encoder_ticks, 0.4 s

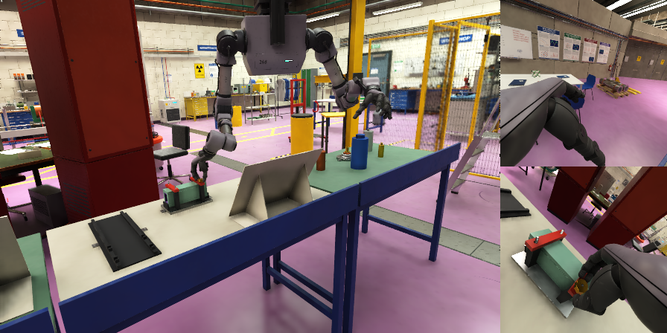R joints -24 6 98 -19 -101 138, 159 -398 128, 0 0 -100, -72 -70 0, 32, tips 14 23 124, 23 70 125, 5 70 125, -12 41 60, -28 40 53. L joints -18 30 132 29 -41 52, 459 262 427, 40 -63 -66, -92 -32 -24, 96, tips 15 12 123, 26 -105 124, 5 -106 125, -16 -106 122, -40 -102 103. Torso joints 764. Base. Camera 1521 -317 569, -95 11 -28, 13 99 -4
1771,2116,3166,1827,895,3616,32,14,23,124,23,70,125,5,70,125,-12,41,60,-28,40,53,1843,2391,3551,2375,1577,2636,96,15,12,123,26,-105,124,5,-106,125,-16,-106,122,-40,-102,103,764,0,0,2048

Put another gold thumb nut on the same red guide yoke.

1753,2112,3212,1808,878,3616,36,15,21,124,23,73,125,5,73,125,-12,40,65,-27,38,59,1842,2392,3552,2374,1577,2637,96,15,12,123,26,-105,124,5,-106,125,-16,-106,122,-40,-102,103,764,0,0,2048
